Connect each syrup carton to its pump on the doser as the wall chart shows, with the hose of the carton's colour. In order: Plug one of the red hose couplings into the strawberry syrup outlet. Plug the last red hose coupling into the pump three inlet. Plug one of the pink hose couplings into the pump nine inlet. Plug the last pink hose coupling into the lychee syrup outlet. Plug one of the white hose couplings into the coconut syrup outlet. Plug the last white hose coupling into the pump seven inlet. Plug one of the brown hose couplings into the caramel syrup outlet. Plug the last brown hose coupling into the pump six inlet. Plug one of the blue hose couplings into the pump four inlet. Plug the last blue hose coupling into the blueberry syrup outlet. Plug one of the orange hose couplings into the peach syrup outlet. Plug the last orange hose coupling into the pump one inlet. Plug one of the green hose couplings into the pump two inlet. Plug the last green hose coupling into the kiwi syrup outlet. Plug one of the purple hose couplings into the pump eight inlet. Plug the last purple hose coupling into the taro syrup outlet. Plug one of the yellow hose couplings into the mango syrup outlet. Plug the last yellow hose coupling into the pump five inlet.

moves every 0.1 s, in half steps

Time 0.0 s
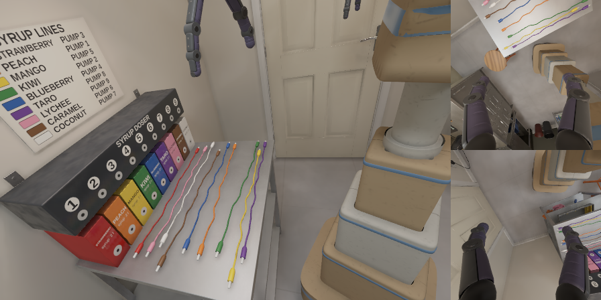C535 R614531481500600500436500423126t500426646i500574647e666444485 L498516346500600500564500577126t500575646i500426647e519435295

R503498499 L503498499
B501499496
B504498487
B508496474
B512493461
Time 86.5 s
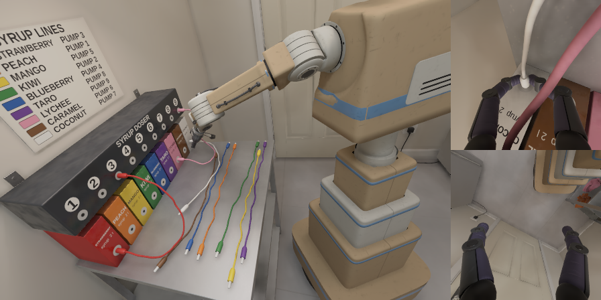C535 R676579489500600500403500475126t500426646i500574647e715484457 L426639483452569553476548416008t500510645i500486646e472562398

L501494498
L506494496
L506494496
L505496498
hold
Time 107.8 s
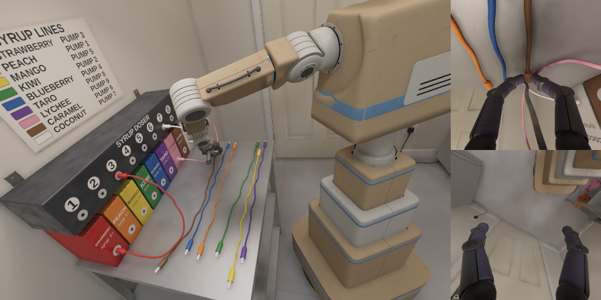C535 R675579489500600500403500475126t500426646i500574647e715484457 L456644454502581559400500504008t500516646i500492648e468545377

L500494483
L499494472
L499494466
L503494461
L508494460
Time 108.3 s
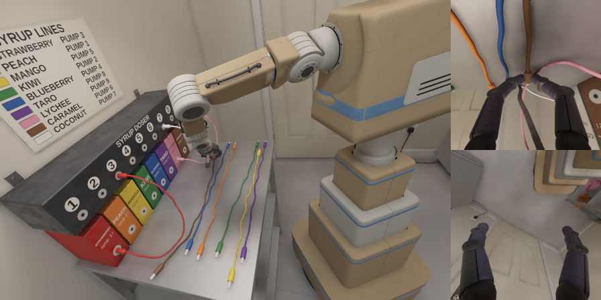C535 R675579489500600500403500475126t500426646i500574647e715484457 L455643448502581559400500504008t500516646i500492648e468542374

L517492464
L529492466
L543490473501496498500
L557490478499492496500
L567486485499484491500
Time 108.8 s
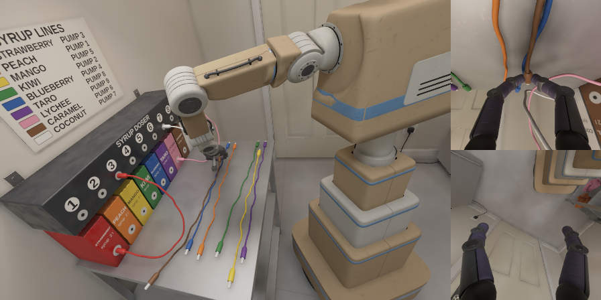C535 R675579489500600500403500475126t500426646i500574647e715484457 L464642439501581558400501501008t500516646i500492648e469536370

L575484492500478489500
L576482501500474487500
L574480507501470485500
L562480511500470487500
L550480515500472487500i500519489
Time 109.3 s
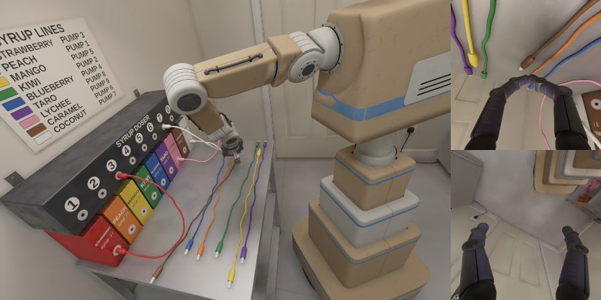C535 R675579489500600500403500475126t500426646i500574647e715484457 L482638440496581558404512476000t500511644i500500644e469535370

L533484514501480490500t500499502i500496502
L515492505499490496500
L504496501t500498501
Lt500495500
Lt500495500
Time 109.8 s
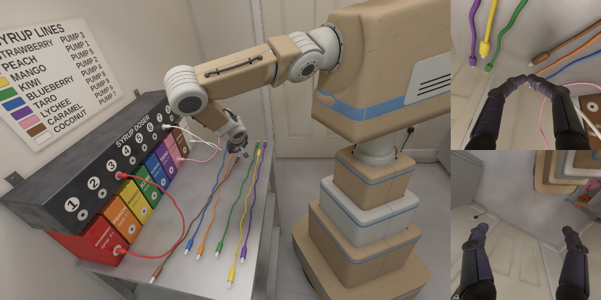C535 R675579489500600500403500475126t500426646i500574647e715484457 L486636442494582557407516467000t500510646i500495647e469536370

Lt500506500i500490500
L499496497499504502500t500519499i500479499
L498496495499510502500t500521500i500478500
L496496494501520504500t500514500
L493498491502526507500
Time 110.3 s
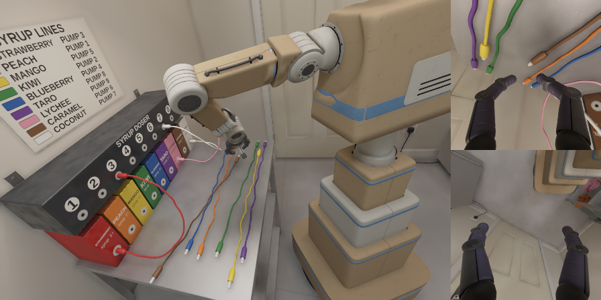C535 R675579489500600500403500475126t500426646i500574647e715484457 L486636442497582557404514475038t500528646i500474647e469535370

L491498490501530509500
L491498490501534509500
L491498490501536509500
L489498490501536509500
L491500490502536507500
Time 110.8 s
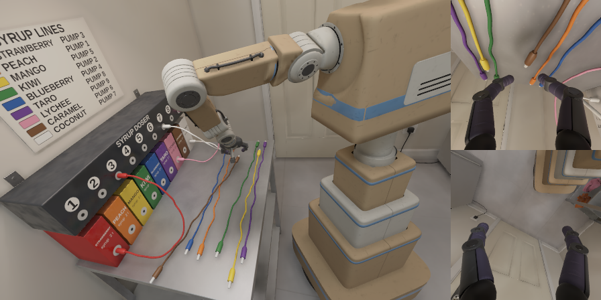C535 R675579489500600500403500475126t500426646i500574647e715484457 L483636440508581557400506505042t500530646i500471647e470532369

L491502490504534508500
L493502491504530508500
L494502492502526505500
L496500494501518503500
L497500497501512503500
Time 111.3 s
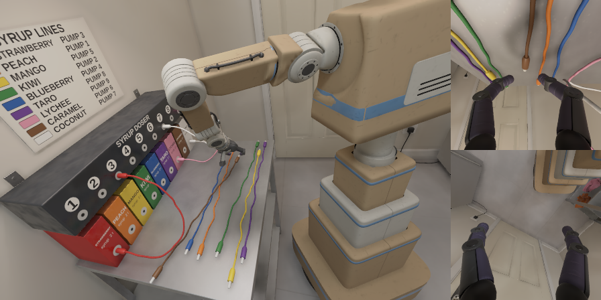C535 R675579489500600500403500475126t500426646i500574647e715484457 L481637438519581556405501530042t500530646i500471647e470532369

hold
hold
hold
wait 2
L503508499499502502500t500494500i500506500
L504520499
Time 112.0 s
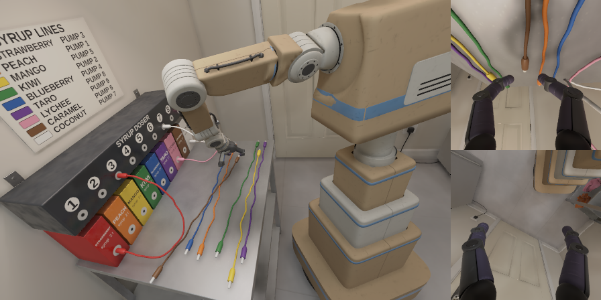C535 R675579489500600500403500475126t500426646i500574647e715484457 L481639438519581555406500533040t500528646i500472647e469533370

L504526499500502500500t500494500i500506500
L503526499500502500500t500494500i500506500
L501520498t500494500i500506500
L503514499t500494500i500506500
L503508499t500494500i500506500
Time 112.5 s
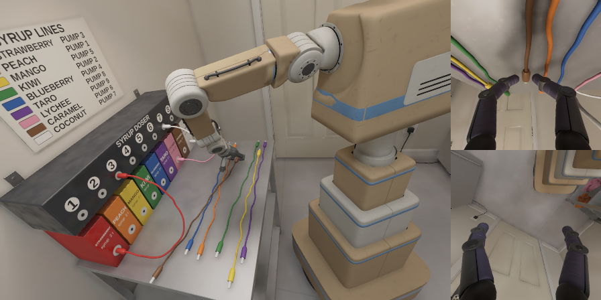C535 R675579489500600500403500475126t500426646i500574647e715484457 L481645438520581555406500534020t500518646i500481647e469538372

L501506498t500494500i500506500
L501506498t500494500i500506500
L503504499t500499499i500502499
L503504499t500494497i500511496
Lt500488494i500519491
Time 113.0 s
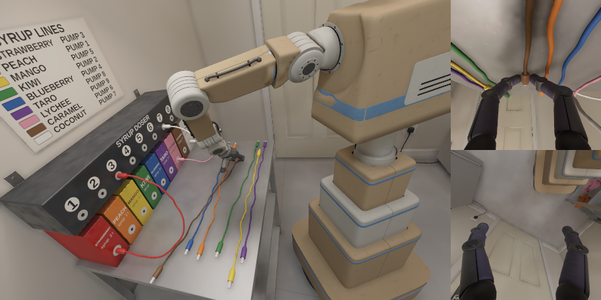C535 R675579489500600500403500475126t500426646i500574647e715484457 L481646438520581555406500534012t500514646i500485647e469540372

Lt500483492i500524488
Lt500484493
Li500523489
L503500497
L503498497
L501494496
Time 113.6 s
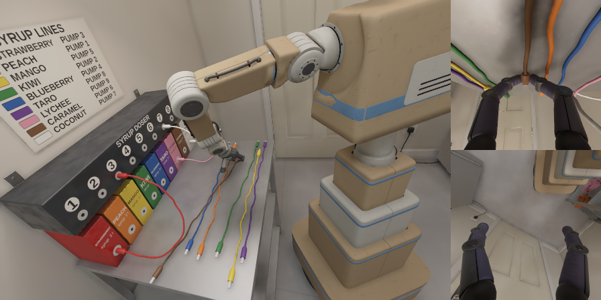C535 R675579489500600500403500475126t500426646i500574647e715484457 L481647438520581555406500534009t500513645i500487646e469540372

L501490496
L503486499
L503484499
L503486499
L503490499
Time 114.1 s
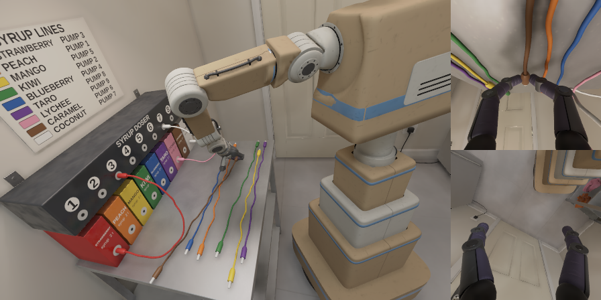C535 R675579489500600500403500475126t500426646i500574647e715484457 L481644438520581555406500534009t500513645i500487646e469538371

hold
hold
hold
L505486498500498500500t500477488i500533481
L513476494499494497500t500470482i500541472
L521468488496486494500i500542471
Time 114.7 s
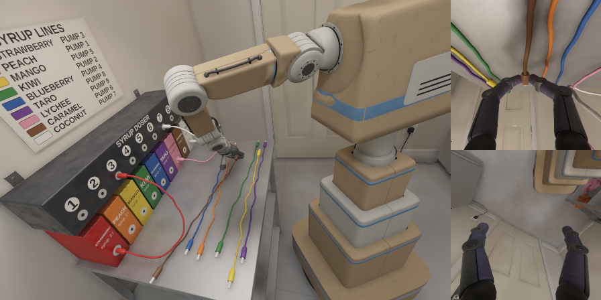C535 R675579489500600500403500475126t500426646i500574647e715484457 L482642437520581555405501532008t500512645i500487646e469535371

L529466483493480491500
L538466477490474486500
L542470477489470483500
L541474479491468484500
L541476479491468482500
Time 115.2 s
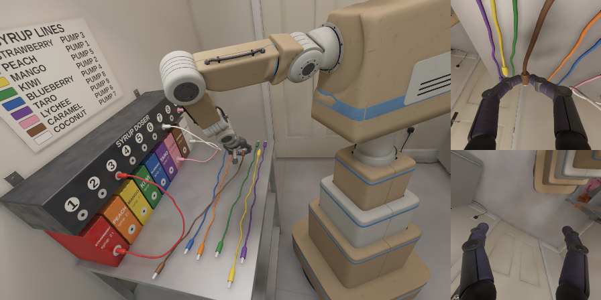C535 R675579489500600500403500475126t500426646i500574647e715484457 L490635433517583553401513511008t500512645i500487646e471527367

L541478480492468480500
L538482484492468480500
L536484487494468481500
L533486490497466480500
L529488495497466480500
